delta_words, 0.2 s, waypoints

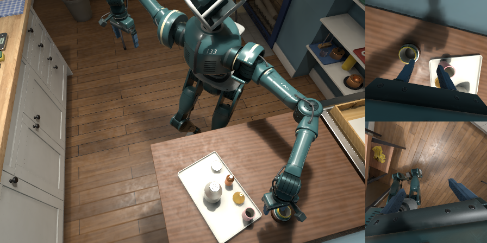R -286 732 915, 0 100 0, -80 0 60, 110. L 325 952 184, 5 98 -18, -97 1 -23, 57. Base. Camera 1918, -2 85 53, 100 3 0

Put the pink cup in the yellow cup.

R right 0 L left 50 up 3 near 3 cw 3 B500500500
